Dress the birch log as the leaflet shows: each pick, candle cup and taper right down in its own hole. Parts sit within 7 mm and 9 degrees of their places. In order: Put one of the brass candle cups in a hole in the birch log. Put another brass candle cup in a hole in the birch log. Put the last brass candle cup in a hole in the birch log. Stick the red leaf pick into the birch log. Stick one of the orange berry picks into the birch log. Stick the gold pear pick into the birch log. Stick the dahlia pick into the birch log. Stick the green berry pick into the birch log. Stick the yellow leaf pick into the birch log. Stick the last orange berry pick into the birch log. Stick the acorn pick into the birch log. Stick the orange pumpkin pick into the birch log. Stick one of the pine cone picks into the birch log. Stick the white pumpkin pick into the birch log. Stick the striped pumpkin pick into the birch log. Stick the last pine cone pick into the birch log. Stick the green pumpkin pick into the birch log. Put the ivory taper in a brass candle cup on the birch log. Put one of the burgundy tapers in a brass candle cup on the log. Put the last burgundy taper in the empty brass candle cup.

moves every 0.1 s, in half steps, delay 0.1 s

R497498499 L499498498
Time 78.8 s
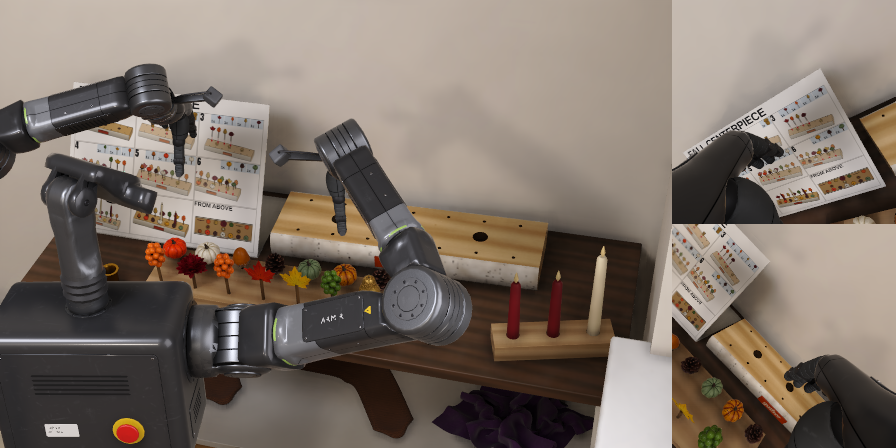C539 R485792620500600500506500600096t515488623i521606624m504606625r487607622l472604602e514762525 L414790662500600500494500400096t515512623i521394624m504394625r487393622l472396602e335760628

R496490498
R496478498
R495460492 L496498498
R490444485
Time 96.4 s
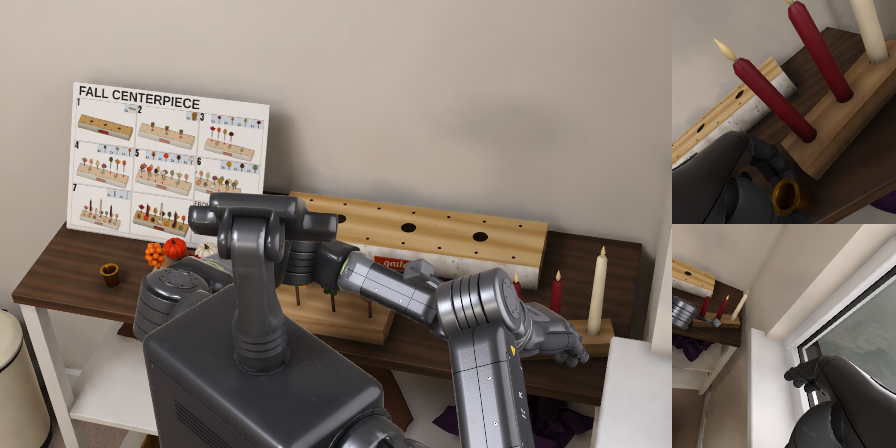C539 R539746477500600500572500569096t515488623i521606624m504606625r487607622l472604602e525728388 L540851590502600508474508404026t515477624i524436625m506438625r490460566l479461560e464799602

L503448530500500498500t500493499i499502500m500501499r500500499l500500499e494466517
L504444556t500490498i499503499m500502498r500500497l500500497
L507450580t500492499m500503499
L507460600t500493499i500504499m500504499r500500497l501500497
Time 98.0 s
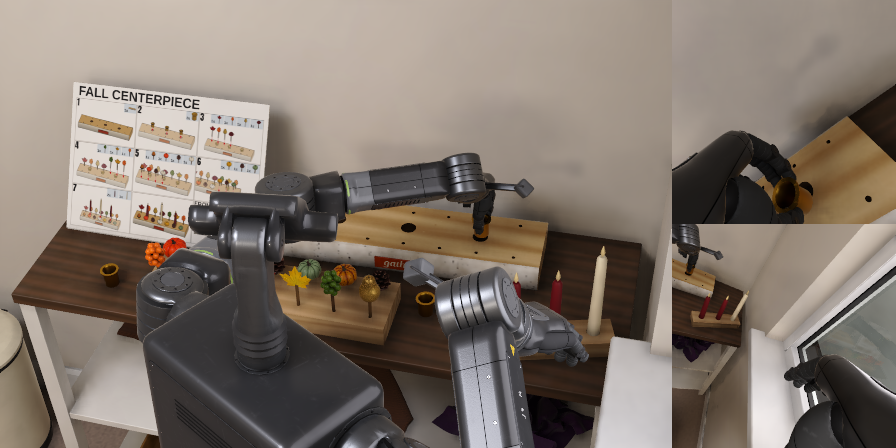C539 R539746477500600500572500569096t515488623i521606624m504606625r487607622l472604602e525729388 L548832656502600508474508404021t516474624i524437625m507438625r490459557l478459551e464783607

L501524512
L500514502
L500504500502500500500
hold
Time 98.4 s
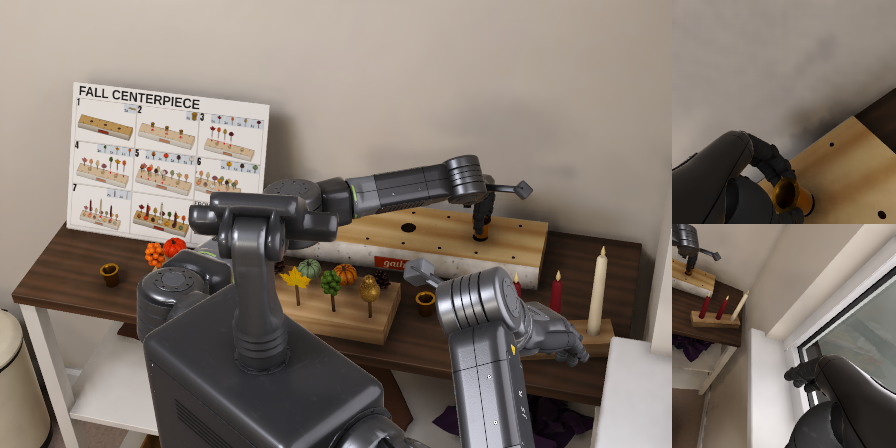C539 R539746477500600500572500569096t515488623i521606624m504606625r487607622l472604602e525729388 L548837659502600508474508404021t516474624i524437625m507438625r490457556l478458551e465785606

hold
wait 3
L498498498
hold
hold
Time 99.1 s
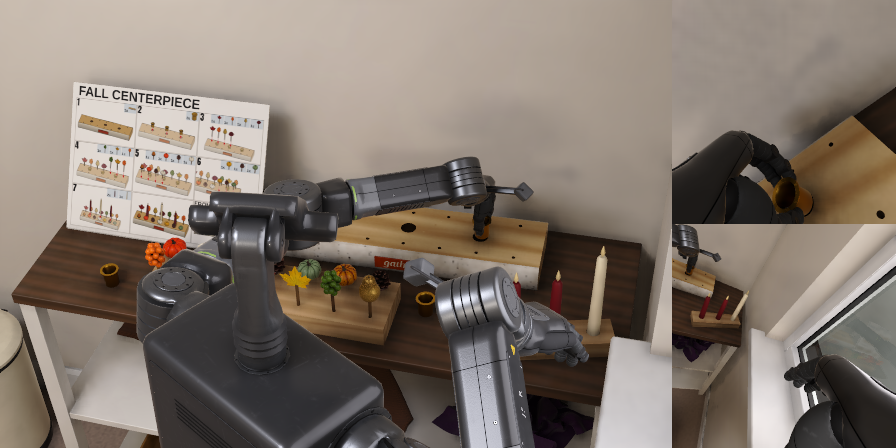C539 R539746477500600500572500569096t515488623i521606624m504606625r487607622l472604602e525729388 L548836658502600509474509404021t516474624i524437625m507438625r490457556l478458551e464785606

hold
L498500502
L497500506
L495500509
L493500511
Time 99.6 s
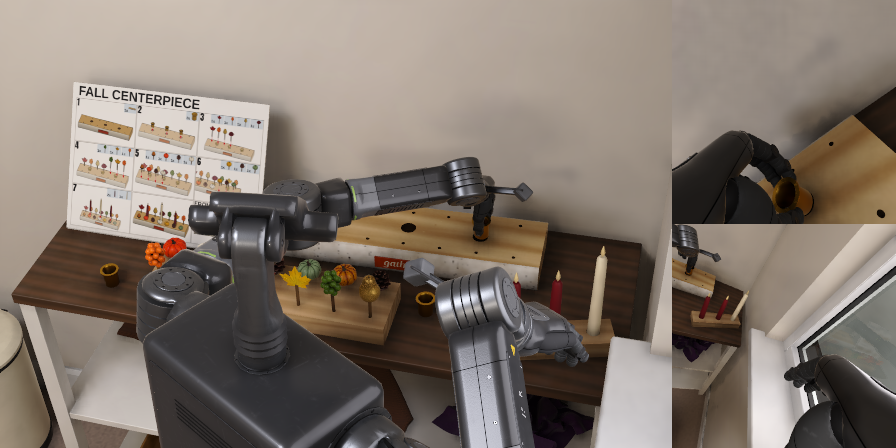C539 R539746477500600500572500569096t515488623i521606624m504606625r487607622l472604602e525729388 L548837659502600509474509404021t516474624i524437625m507438625r490457556l478458551e465785606

L495502507
L498504504
L500506500
L500506500
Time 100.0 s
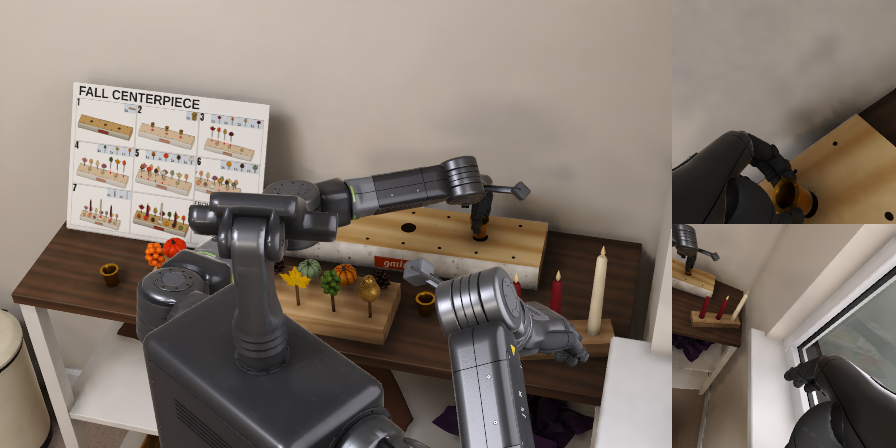C539 R539746477500600500572500569096t515488623i521606624m504606625r487607622l472604602e525729388 L547837660502600509474509404021t516474624i524437625m507438625r490457556l478458551e465785606

L498508500
L498510500
L498512500
L498512500
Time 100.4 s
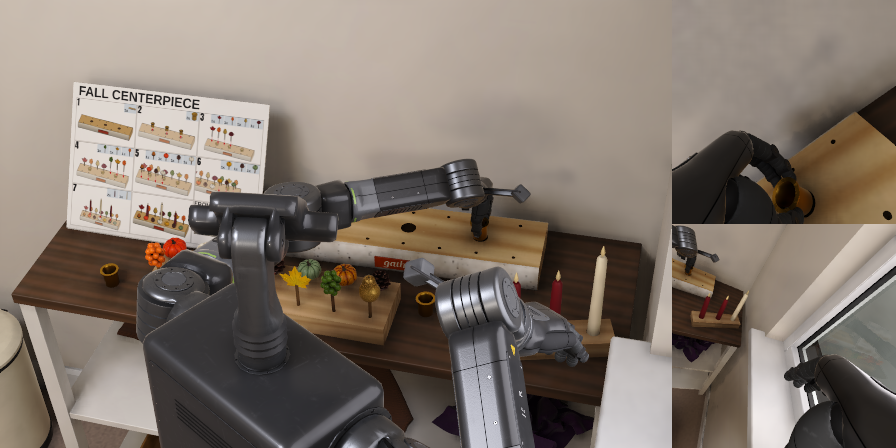C539 R539746477500600500572500569096t515488623i521606624m504606625r487607622l472604602e525729388 L547839660502600509474509404021t516474624i524437625m507439625r490457556l478458551e465786606

L498512502
L500512502
L498512502
L498510502
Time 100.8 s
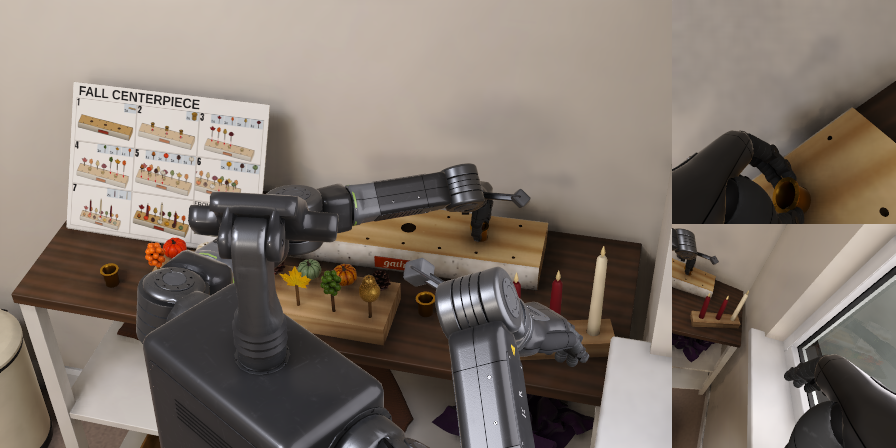C539 R539746477500600500572500569096t515488623i521606624m504606625r487607622l472604602e525729388 L547842660502600509474509404021t516474624i524437625m507439625r490457556l478458551e465787605

L498506502
hold
hold
L500500502
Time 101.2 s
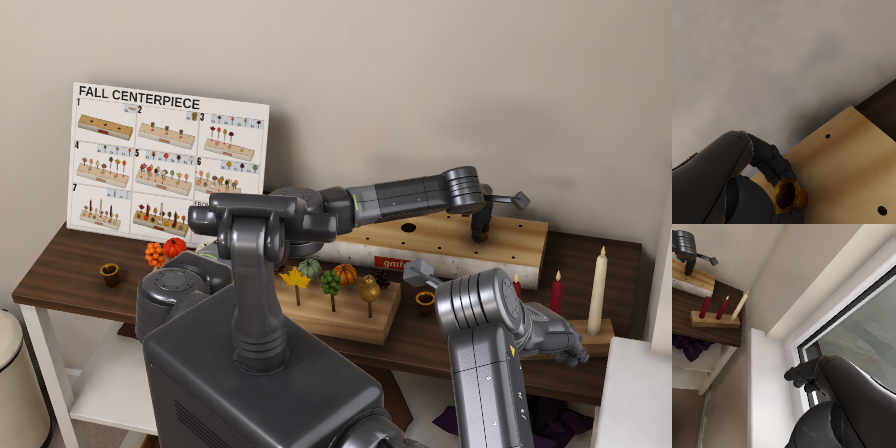C539 R539746477500600500572500569096t515488623i521606624m504606625r487607622l472604602e525729388 L547842660502600509474509404021t516474624i524437625m507439625r490457556l478458551e465788605

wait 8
Lt500491498i500503499m499505498
Lt500498500i500501500m500501500
Lt500501500i500499500m500499500
Lt500501500i500499500m500499500
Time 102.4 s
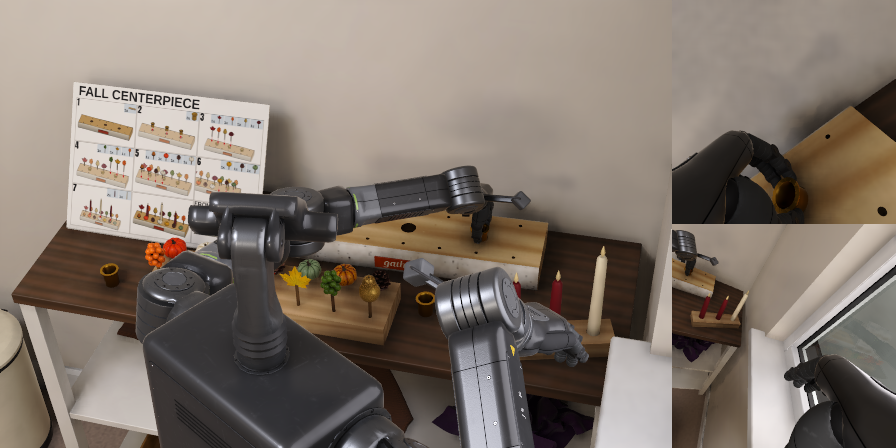C539 R539746477500600500572500569096t515488623i521606624m504606625r487607622l472604602e525729388 L547842660502600509474509404024t516475624i524436625m507437625r490457556l478458551e465787605

Lt500502500i500498500m500498500
Lt500503500i500497500m500497500
Lt500508500i500492500m500490500r500501502l500501501
Lt500515500i500487500m500485500r500503503l501502505
Lt500517500i500488500m500487500r500502506l500502504
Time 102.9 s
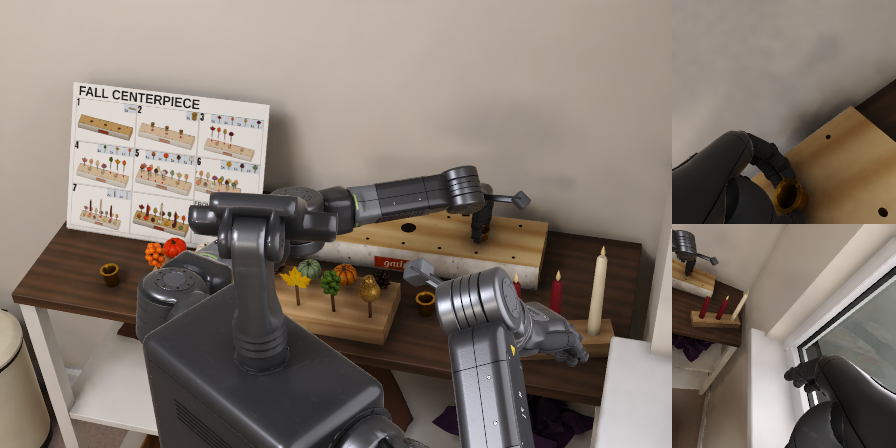C539 R539746477500600500572500569096t515488623i521606624m504606625r487607622l472604602e525729388 L548842660502600509474509404039t516481624i524427625m507428625r490459558l478459552e465787605

Lt499515500m500492500r500501504l500500504
Lt499510500r500500503l500501504
Lr500500502l501501504
Lr500500502
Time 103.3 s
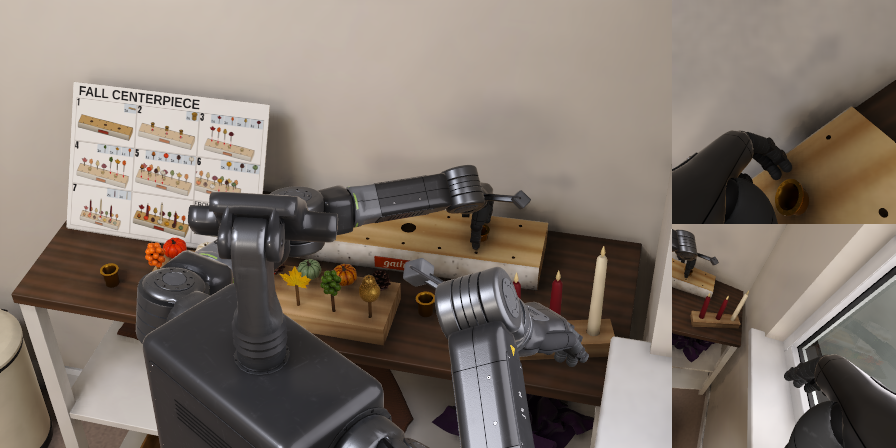C539 R539746477500600500572500569096t515488623i521606624m504606625r487607622l472604602e525729388 L548842660502600509474509404059t515493624i524420625m507420625r490460562l478461558e465787605

L498504500t500502500r500500502
L498506500t500501500r500500502l500500501
Lt500499500r500500502
L498504500
L498494500t500498500
L496480498t500497500
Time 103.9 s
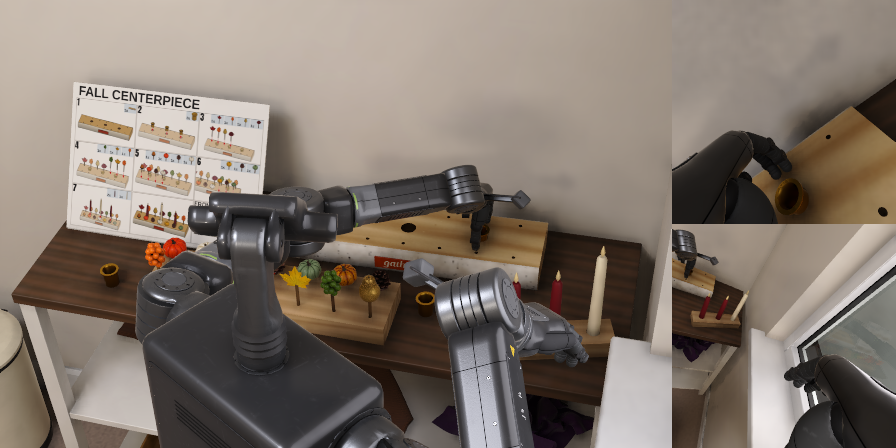C539 R539746477500600500572500569096t515488623i521606624m504606625r487607622l472604602e525729388 L547842660502600508474509404058t515493624i524420625m507420625r490460566l478461559e465787605

L491460493500502500500
L481450478500504500500t500496500
L464458452500508500500t500496500
L448478429500512500500
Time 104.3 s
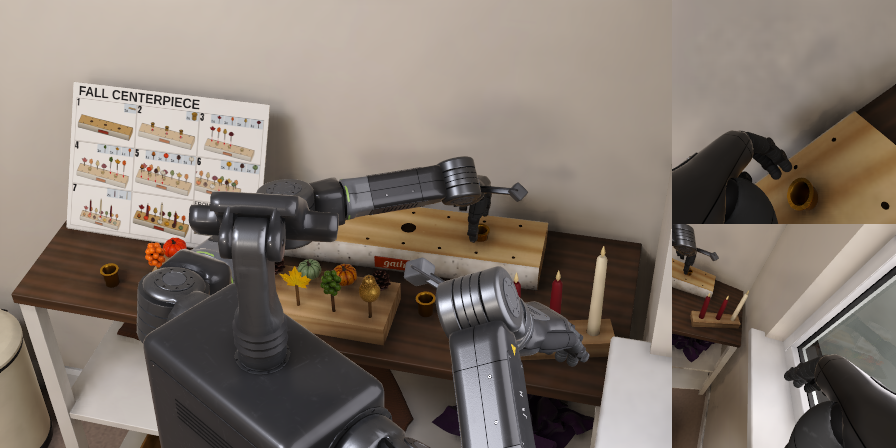C539 R540746477500600500572500569096t515488623i521606624m504606625r487607622l472604602e525729388 L543834654503600509470509405054t515488624i524420625m507420625r490460566l478461559e458785609

L439500418498514500500e409506530
L436512415498514500500e414508522
L436520415498512500500e421510515
L438524414498512500500e429514510
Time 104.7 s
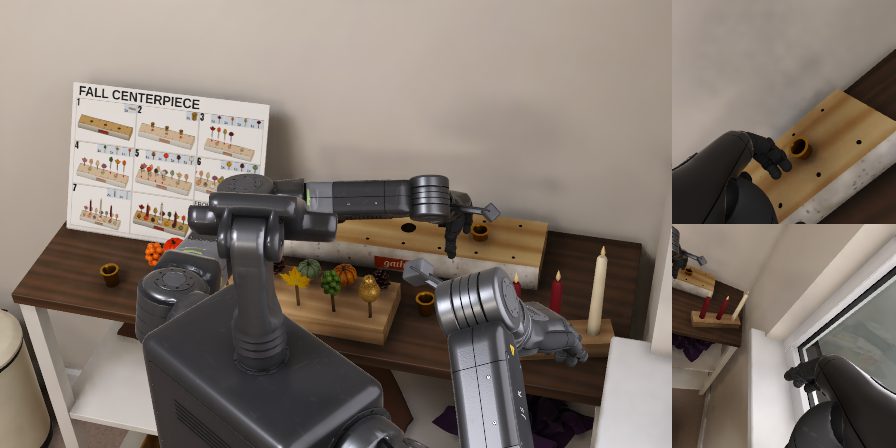C539 R539745477500600500572500569096t515488623i521606624m504606625r487607622l472604602e525728388 L532835640504600509463509408053t515487624i524420625m507420625r490460566l478461559e441787614

L441528418498514502500e436514505
L445536426498512502500e446516502
L457540440498510502500
L469544459498506500500
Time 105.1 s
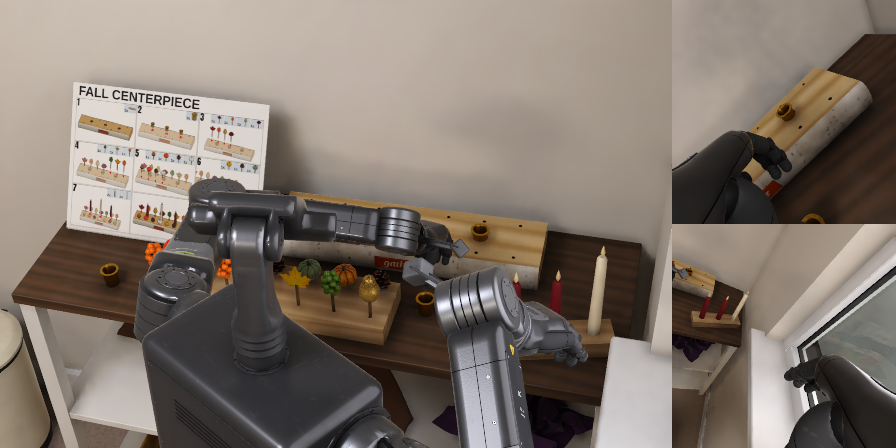C539 R539746477500600500572500569096t515488623i521606624m504606625r487607622l472604602e525729388 L521842625504600508456509411053t515487624i524420625m507420625r490460566l478461559e431790615

L483536478498504500500
L493528491
L500516496
hold
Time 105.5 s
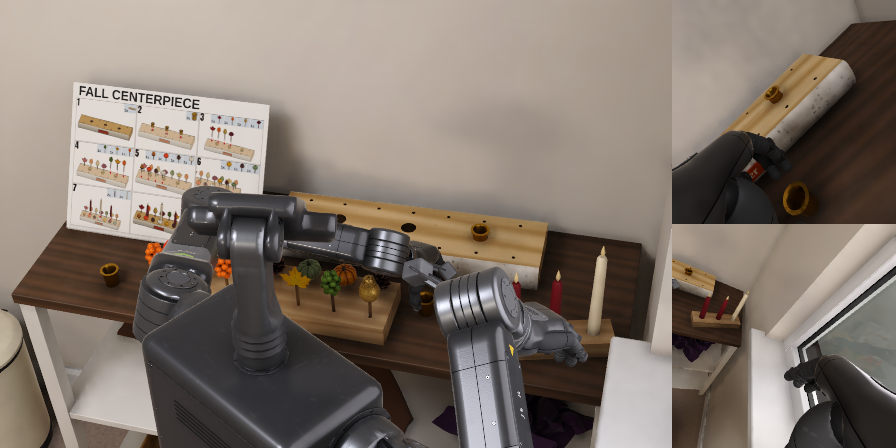C539 R539745477500600500572500569096t515488623i521606624m504606625r487607622l472604602e525729388 L519847623504600507455508411053t515487624i524420625m507420625r490460566l478461559e429792614

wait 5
L502500502
hold
L500500502
hold
Lt500499500i499501500m500501500
L500506502t500495500i500505500m500505500
